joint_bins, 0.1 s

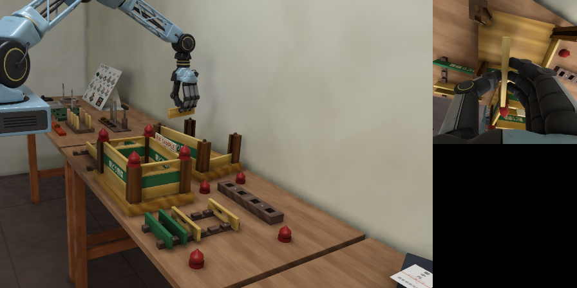R joints -41 55 -39 79 33 58 70, 821 230 262, 2 -7 -100, 29 -95 7, 7, tips 0 -17 175, 30 13 178, 0 13 178, -30 13 178. Torso joints 666. Base. Camera -96 -1284 648, 57 77 -30, 82 -57 7

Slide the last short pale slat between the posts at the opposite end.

126 134 128 119 129 132 140 0 128 128 128 128 128 128 128 128 128 128 128 128 128 128 128 128
